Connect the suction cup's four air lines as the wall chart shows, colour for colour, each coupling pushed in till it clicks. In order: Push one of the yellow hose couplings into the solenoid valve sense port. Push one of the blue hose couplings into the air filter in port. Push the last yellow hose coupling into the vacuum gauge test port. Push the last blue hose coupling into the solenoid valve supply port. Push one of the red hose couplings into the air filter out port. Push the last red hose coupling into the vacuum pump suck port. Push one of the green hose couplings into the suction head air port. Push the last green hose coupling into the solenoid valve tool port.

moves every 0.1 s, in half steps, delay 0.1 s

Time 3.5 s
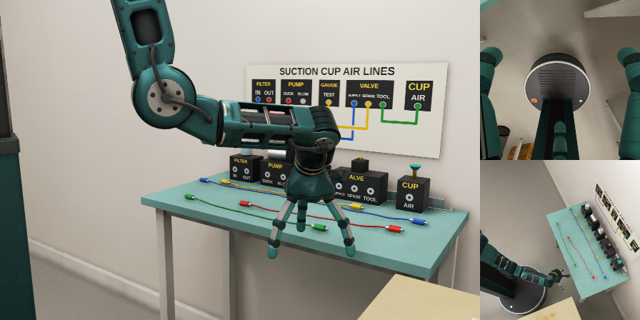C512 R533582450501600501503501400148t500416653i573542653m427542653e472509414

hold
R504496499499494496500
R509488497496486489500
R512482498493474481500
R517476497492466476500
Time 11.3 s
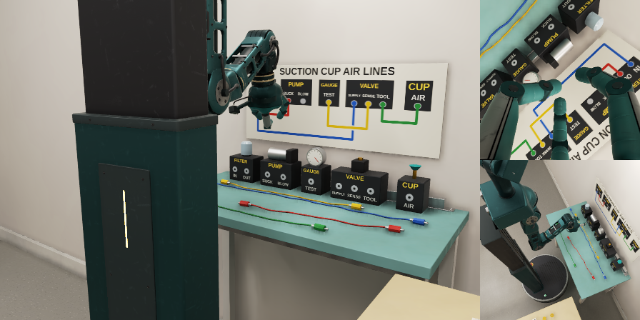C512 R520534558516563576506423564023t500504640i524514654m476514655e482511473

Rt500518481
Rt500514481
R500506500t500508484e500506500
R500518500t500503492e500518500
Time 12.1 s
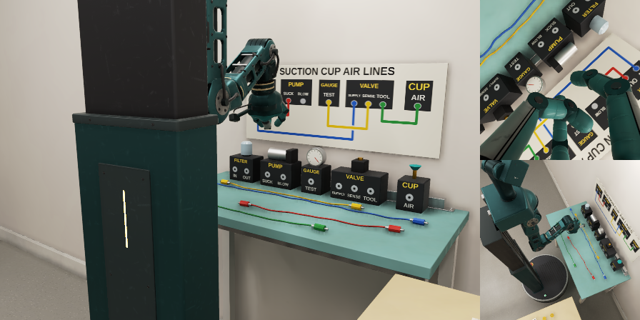C512 R520540558516564576506423564035t500529606i521512652m479512652e482516473

R500544500e500542500
R500540500e500542500
R500540500t500500501e500542500
R500542500e500542500
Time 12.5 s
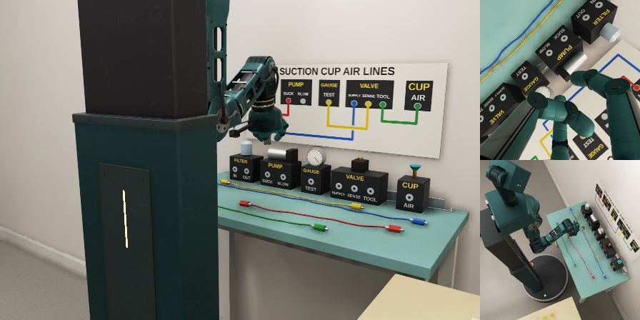C512 R520552558516563576506423563035t500529603i521512652m479512652e482528472

R500540500t500500501e500542500
R500540500t500500501e500542500
R500538500t500500502e500542502
R500540500e500542502
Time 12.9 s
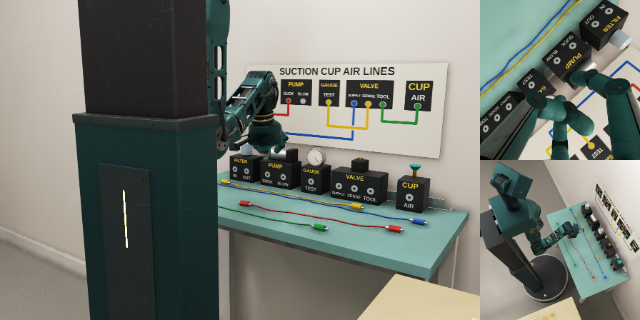C512 R520561558516564576506423564035t500529604i521512652m479512652e482537472

R500542500t500501502e500542500
R500544500e500542500
R500538500e502542502
R500528500e503542507
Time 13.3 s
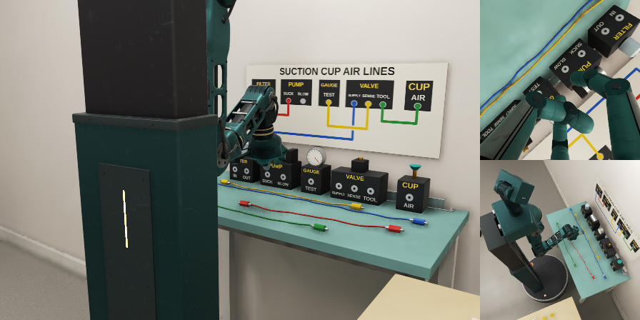C512 R520570558516564576506423564036t500530606i521512652m479512652e482546473

R500514500e503526505
hold
hold
hold
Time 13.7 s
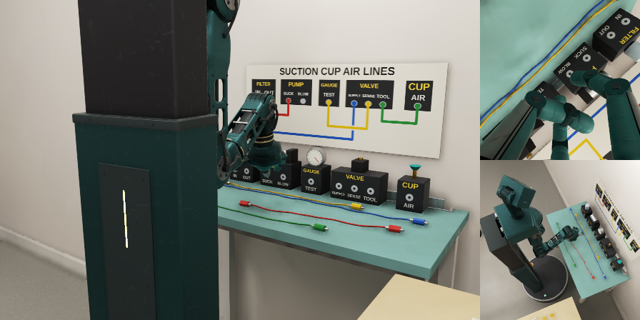C512 R520572558516563576506423563036t500530606i521512652m479512652e482549473

hold
R502502500500502500500
R511502498500510502500
R519500493500520502500
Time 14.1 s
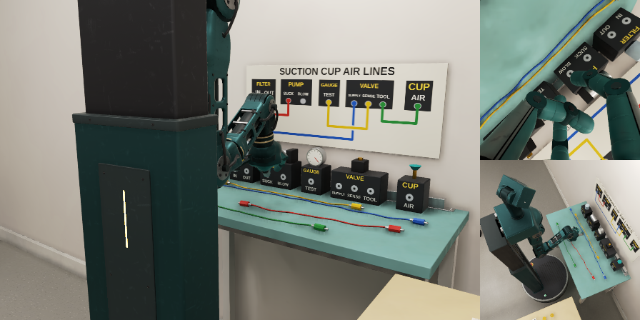C512 R521572557518564575508423563036t500530606i521512652m479512652e482549473

R530500489502530502500
R541500486504540503500
R547500485504548503500
R553498484501552504500
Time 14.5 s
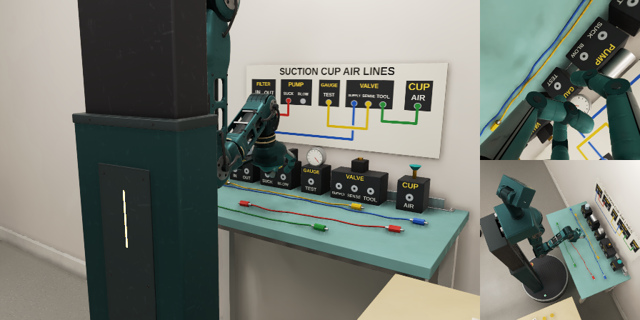C512 R530572555537563569526422557036t500530606i521512652m479512652e482549473

R556498483501552504500
R556498483503554505500
R553500484505554505500
R555500485505552505500
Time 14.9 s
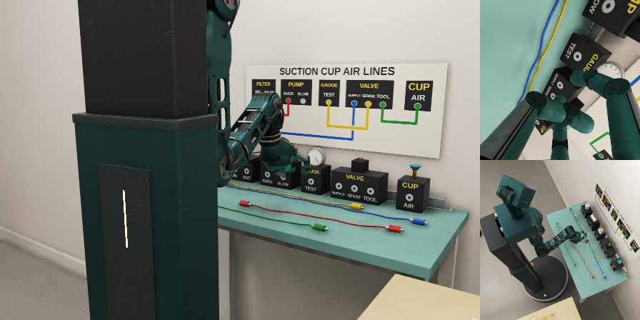C512 R541572551556563554546423543036t500530606i521512652m479512652e484549476

R557500485503552505500
R557502485503554507500
R555506485505554507500
R555508485505554505500
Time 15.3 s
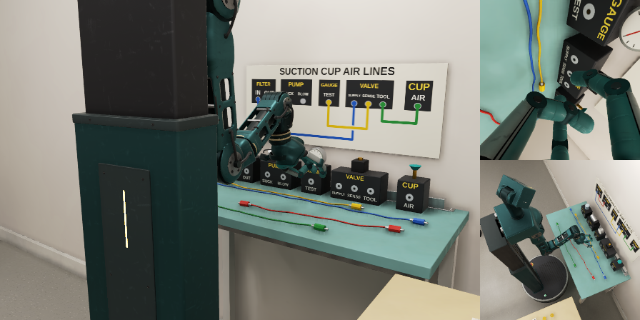C512 R555573547571565527563424515036t500530606i521512652m479512652e490549485

R555510485501552506500
R555514487498550510500
R553516488498548512500
R548516490496544510500
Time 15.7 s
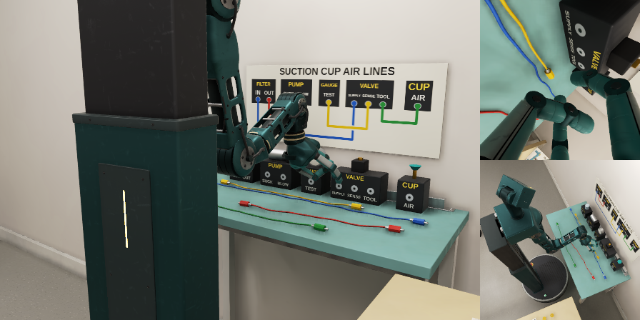C512 R567576543572569500569428490036t500530606i521512652m479512652e498546494

R538514490496536510500
R532512491497528508500
R523508494497520506500
R517504497497514506500
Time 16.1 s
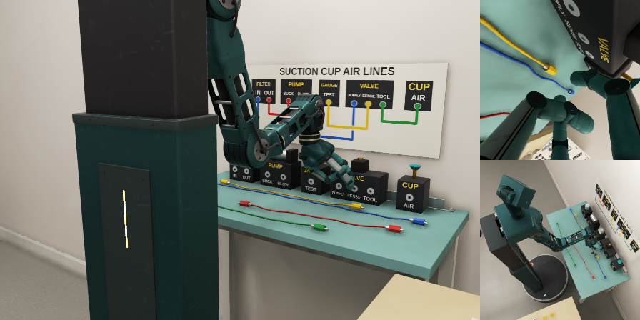C512 R574578541566573482569432477036t500530606i521512652m479512652e505543500

R509502497497508504500
hold
hold
hold
R502514498500502500500
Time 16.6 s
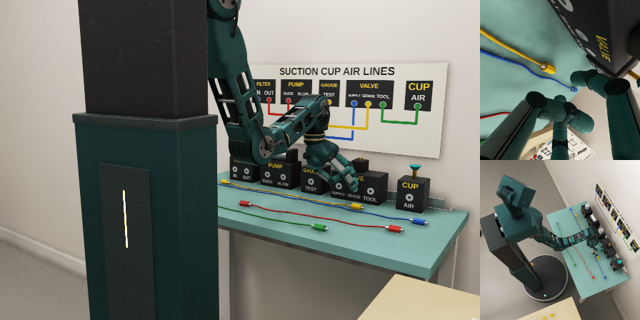C512 R575579540564574479569433475036t500530606i521512652m479512652e507543501

R509528495498504502500
R511538492498506502500
R509542493500506502500
R505540495
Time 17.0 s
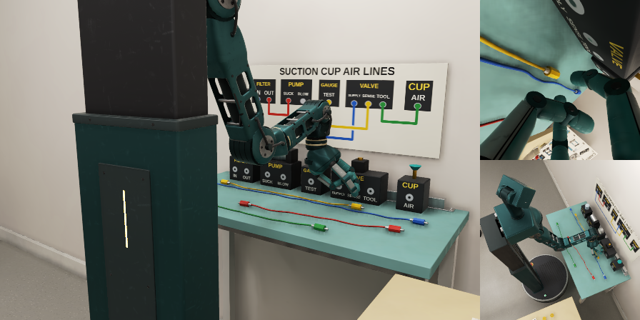C512 R576585539563574476569433473036t500530606i521512652m479512652e508542501

R503534496
R502528498500500500500
R500520500
R500510500
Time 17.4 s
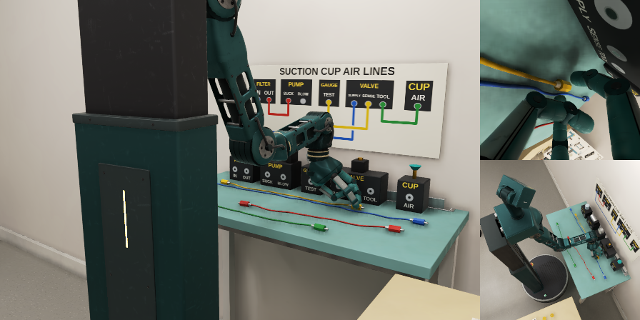C512 R577592538562574475569433473036t500530606i521512652m479512652e507543501

hold
hold
hold
Ri491495500m509495500
Ri483490492m517490492
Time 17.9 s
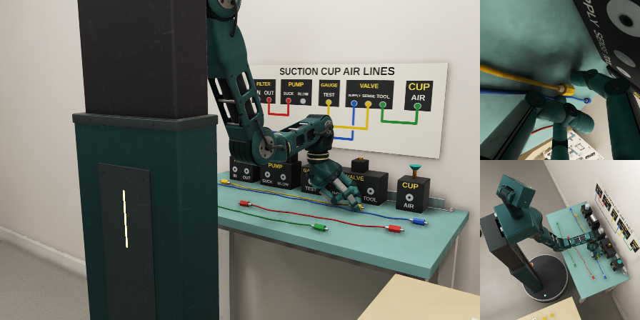C512 R577592538562574475569433473036t500530606i521512652m479512652e507543501

Ri483490491m517490491
Ri489493493m511493493
Ri491494495
Ri492494496m509494495
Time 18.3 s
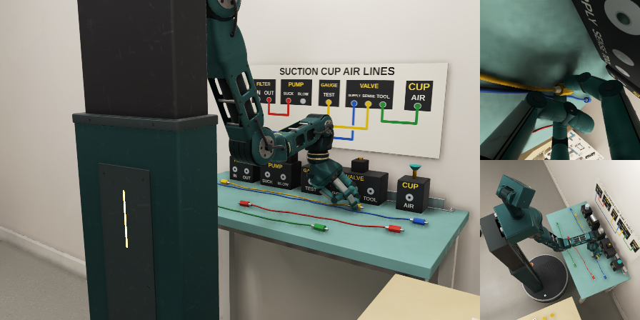C512 R577592538562574475569433472025t500530606i513507650m485508651e507543501

Ri492494496m509494495
Ri492494496m509494495
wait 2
R500484500
R500464500500498500500
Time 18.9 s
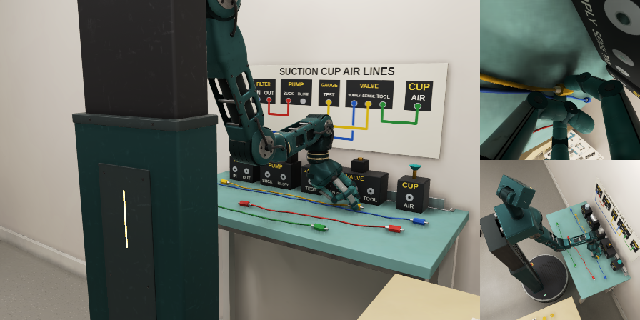C512 R577592538562574476569433473025t500530606i513507650m485508651e507543501

R498444500500488500500
R494438497500478498500
R491448494503466494500
R491464494506458491500
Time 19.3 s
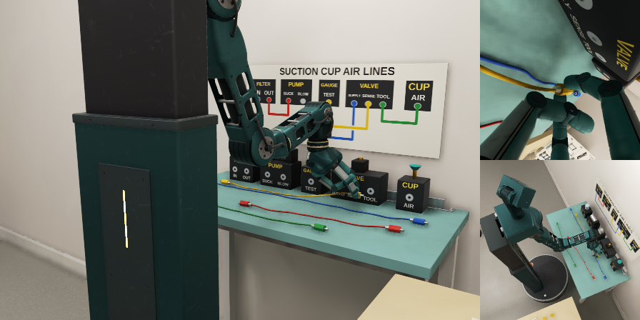C512 R576580538565574484571433480025t500530606i513507650m485508651e505544498

R491478494506454489500
R491484494504452488500
R492490497501450492500
R494492499497450493500
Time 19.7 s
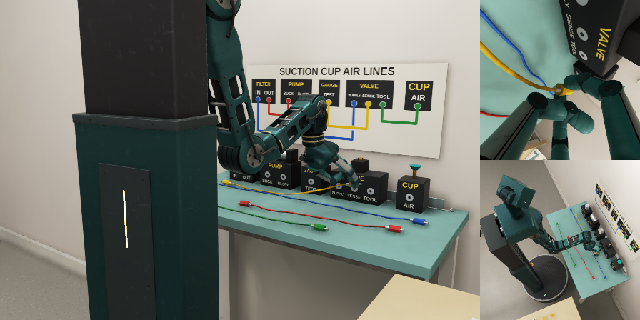C512 R574576538572569511569428502025t500530606i513507650m486508651e499547490

R496494501495452493500
R498494502497452491500
R499496504497452493500
R499498506495452495500
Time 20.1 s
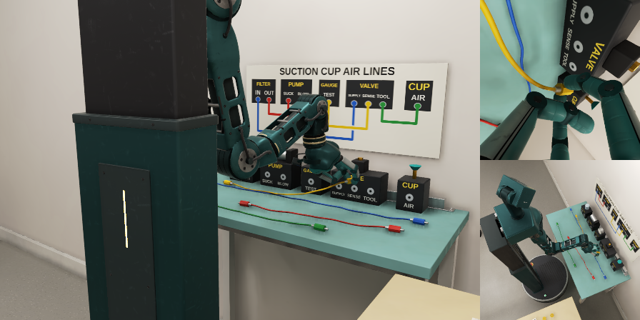C512 R573574539567566535560425528025t500530606i513507650m486508651e497548486

R501498508495454495500
R503498509494458497500
R503498509494464497500
R503500507494470497500
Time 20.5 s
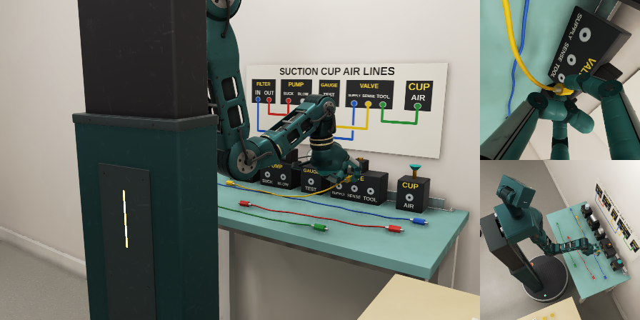C512 R573574541556566551547425546025t500530606i513507650m486508651e498547486

R501502504496478497500
R501500504498484500500
R500498502500490500500
hold
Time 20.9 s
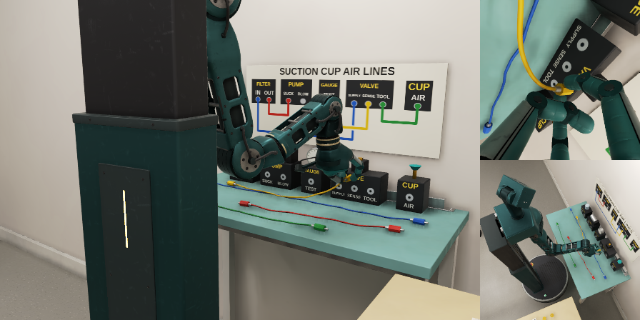C512 R573574542547567558537426556025t500530606i513507650m486508651e500547487

R500500500
hold
R500502500
R502516502495496505500
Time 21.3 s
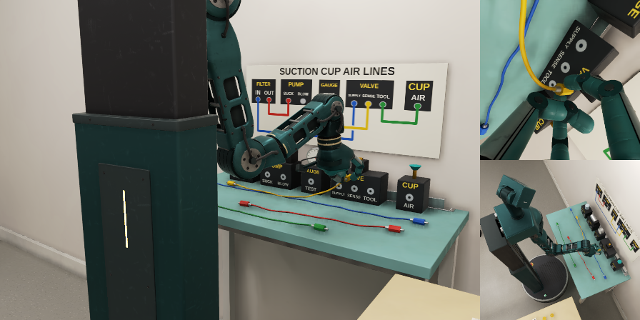C512 R573574542546566559536425556025t500530606i513507650m486508651e501547487

R504532503492490509500
R507540505490488513500
R507540507490488513500
R509530510492492511500
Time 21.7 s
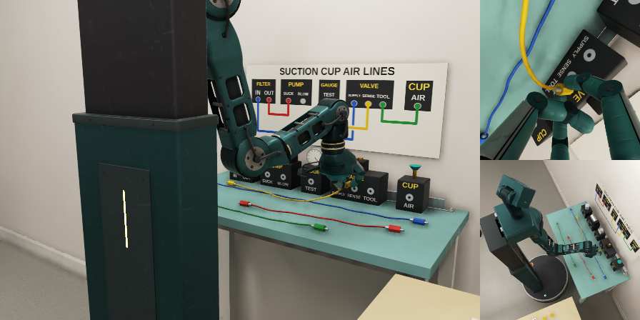C512 R574581543537573558537431563025t500530606i513507650m486508651e505546489

R512518514495494505500
R517508521
R520502528
R519498530
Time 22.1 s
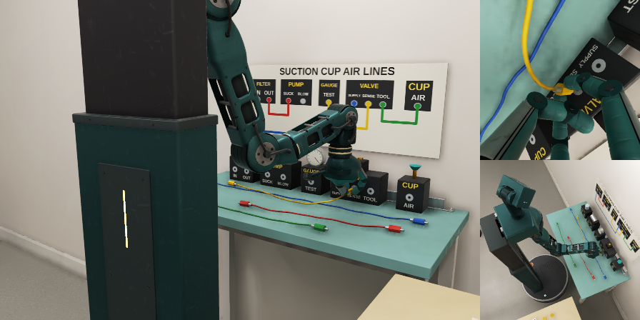C512 R577584547532576557537435566025t500530607i513507650m486508651e510544493

R520498528
R518498525
R517500523502500500500
R511500518
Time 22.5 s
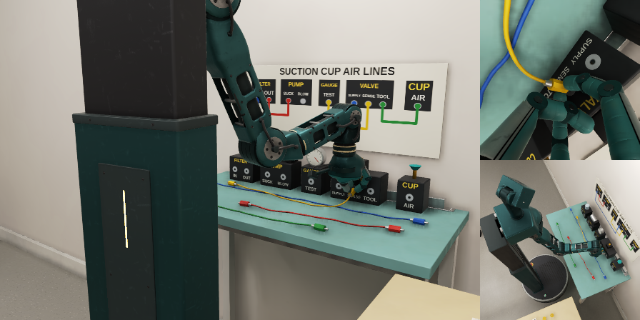C512 R580584551532576556537435566022t500530606i511507649m488507649e514542496

R510500514
R503500505
R496500497t500499498
R496500497
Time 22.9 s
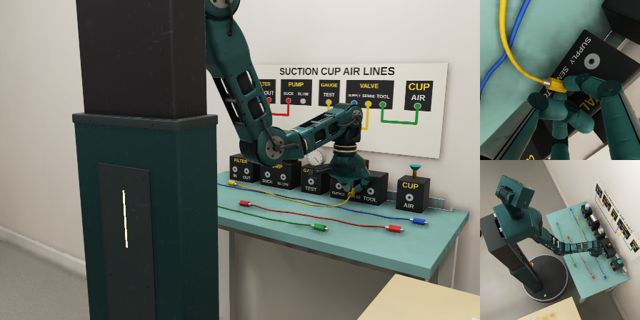C512 R580584551532576557537435566022t500530606i512507649m488507649e513542495

R498500498
hold
hold
hold
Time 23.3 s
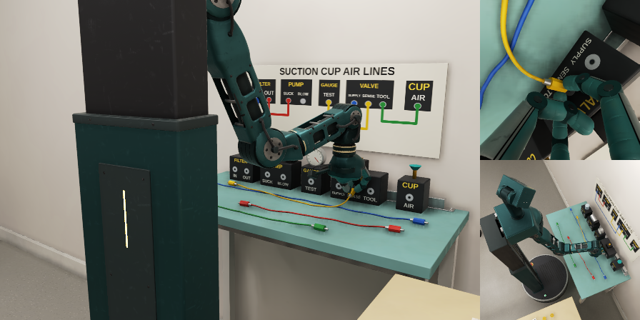C512 R579584550532575557537434566021t500529604i512507650m488507649e513542495

R483498479503500494500
R470490461506500489500
R470472461506500487500t500501502
R480454474506500487500
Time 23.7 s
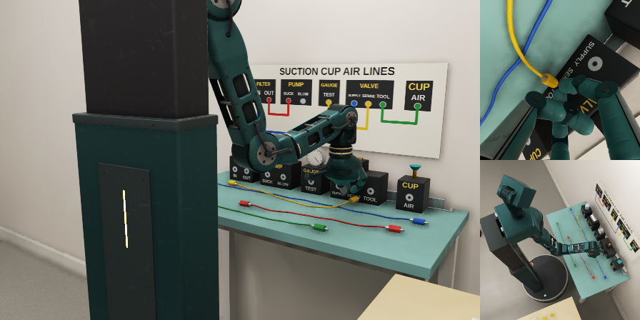C512 R576583545536572559534431564013t500529605i506504647m493504647e505546489

R490462488506500491500t500500499
hold
R502498500
R502500500
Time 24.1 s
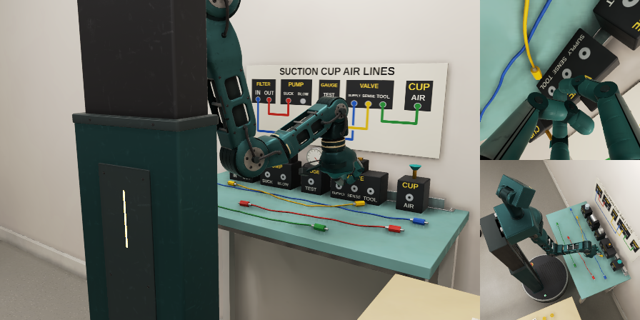C512 R574576543540568561530427562014t500529604i506504647m493504647e503547488

Rt500500501
R498500500
Rt500500502i514508506m487507506
hold
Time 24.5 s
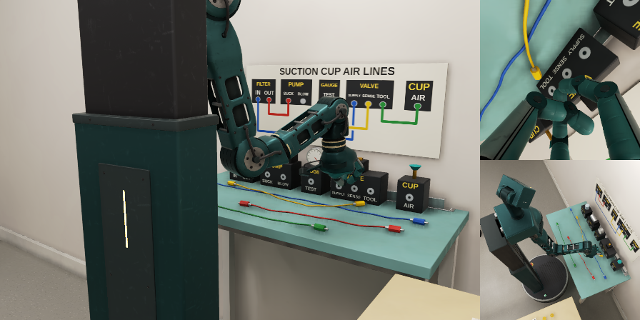C512 R574576543540568561530427562014t500529605i506504647m493504647e503547488

Ri512507504
Ri505503501
Rt500500498
hold
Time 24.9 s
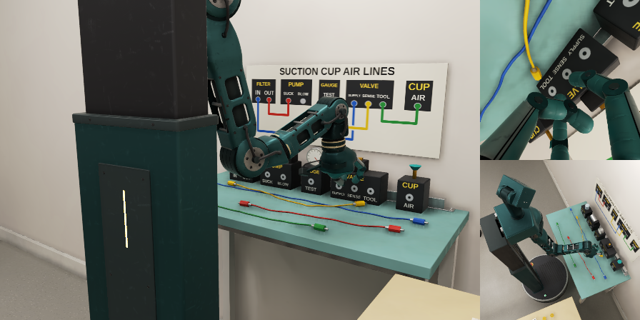C512 R574576543540568561530427562033t500529606i520511652m481511653e502547488

hold
hold
hold
Rt500500501
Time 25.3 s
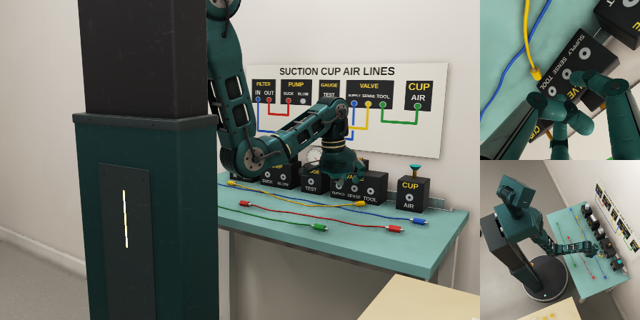C512 R574576543540568561530427562034t500529604i520512652m480511653e502547488

Rt500500502
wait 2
R502500500500510502500
R502502500500522502500
R504502501499534504500
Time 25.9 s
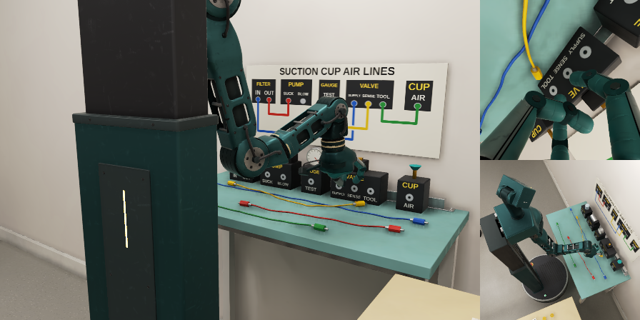C512 R574576543544569558535428559034t500529606i520512652m480511653e502547488

R504504501501542506500
R504504501501548504500
R506506501503552505500
R506506501503552505500
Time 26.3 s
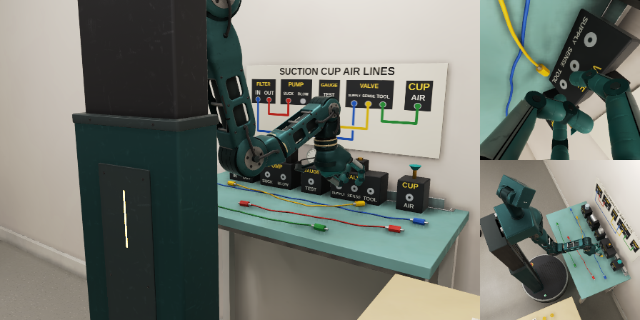C512 R576577542558570541556429543034t500529606i520512652m480511653e502546490

R506504501503548505500
R504502501504540503500
R504502501504532503500
R504502499501524504500
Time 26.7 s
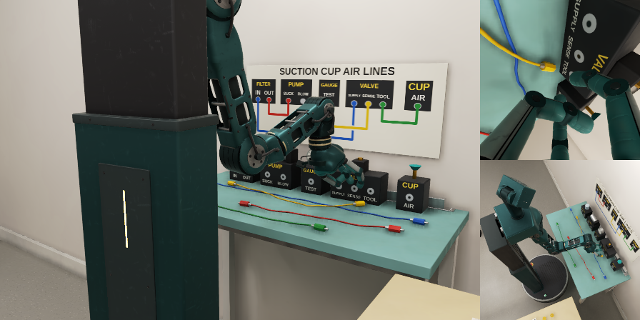C512 R577578542566571525566429524034t500529606i520512652m480511653e502546492

R502502500501518504500
hold
R500500500500502500500
hold
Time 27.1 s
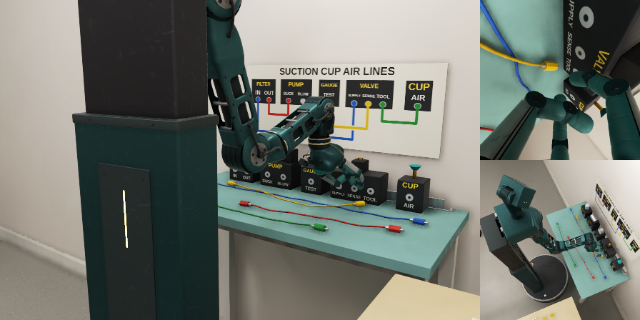C512 R577578542567572518570430516034t500529606i520512652m480511653e503545493

hold
R506512501498500502500
R512526502497498504500
R514538502497498504500
R512542502497498504500
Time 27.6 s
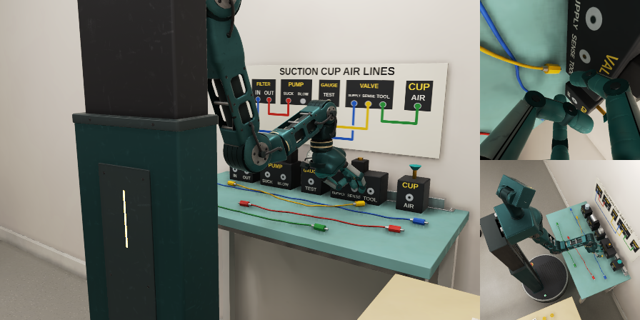C512 R579583542566573518571432518034t500529606i520512652m480511653e505545494

R508540501
R504534501
R502526500
R500520498
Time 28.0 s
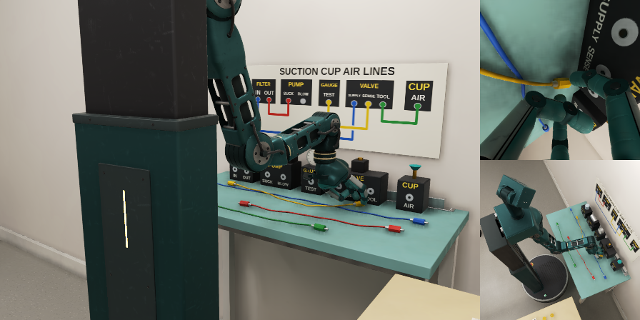C512 R580590542565574517572433519034t500529606i520512652m480511653e505545494

hold
hold
hold
Ri492495501m509495501
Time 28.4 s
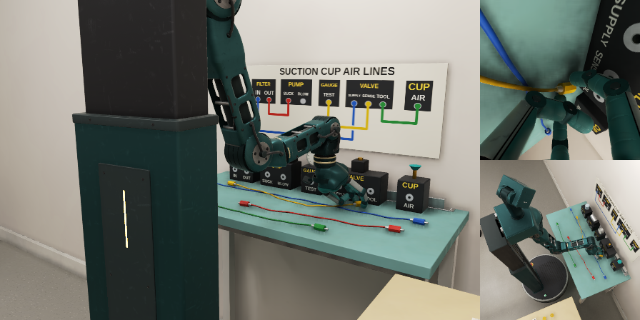C512 R580592542565574517572433519034t500529606i520512652m480511653e505545494

Ri483490491m517490491
Ri483490490m518490490
Ri483490489m517490489
R500502502i483490489m517490489
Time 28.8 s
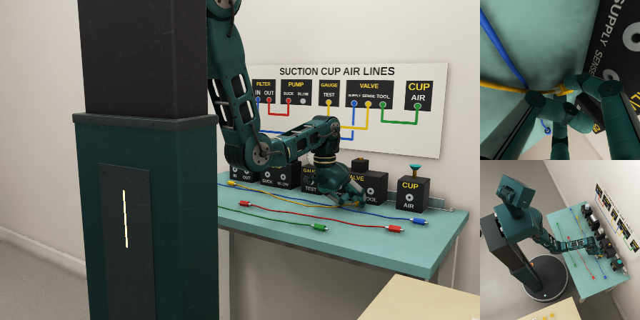C512 R581592542565574517572433519024t500529606i513507650m486508651e505545494

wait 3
Rt500500499
hold
hold
R499484496
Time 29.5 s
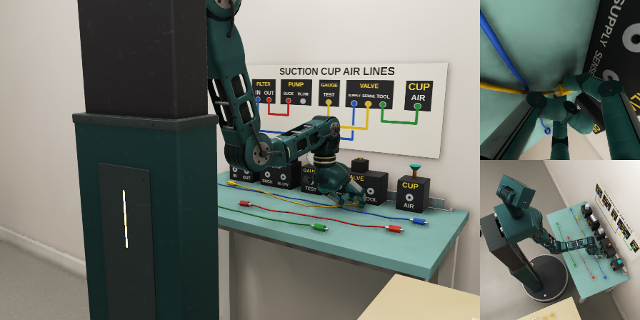C512 R580592542565574517572433519023t500529605i512507650m486508651e505545494

R495464493
R490444488502494498500
R484436483503486494500
R479442480504474490500
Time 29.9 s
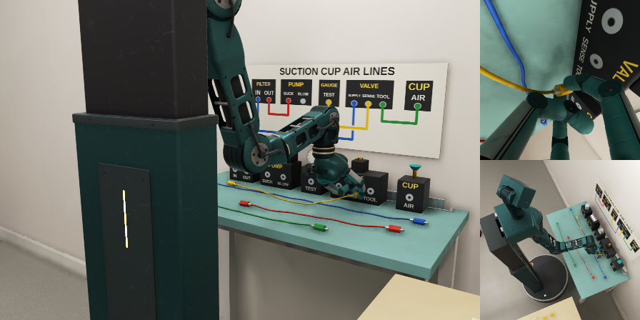C512 R578582540565573522570431521023t500529605i512507650m486508651e503546492

R479456482506462487500
R482472489504456487500
R484482497502456488500
R491490505497458491500
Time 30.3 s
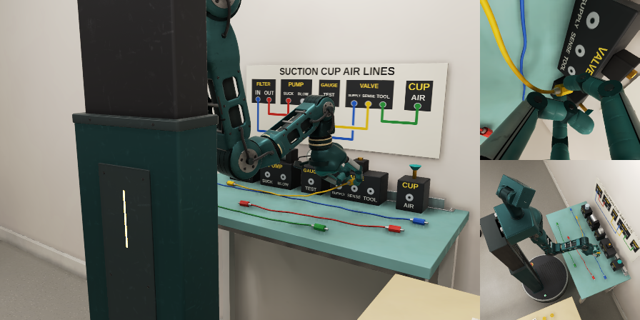C512 R574575538562567540556426536023t500529605i512507650m486508651e498547487

R496494510497460495500
R500496512496466497500
R502498512496472497500
R502500511496478497500
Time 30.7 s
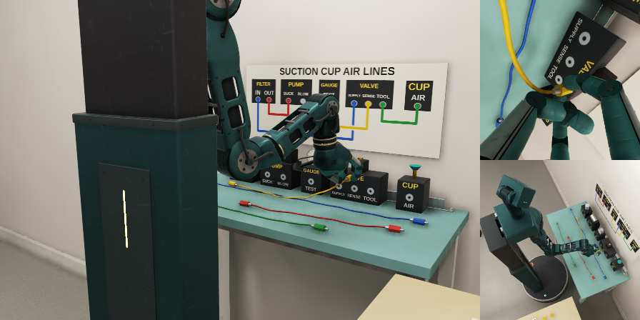C512 R573573541550566556540425552023t500529605i512507650m486508651e499547486

R501500506498484500500
R501500504498492500500
hold
hold
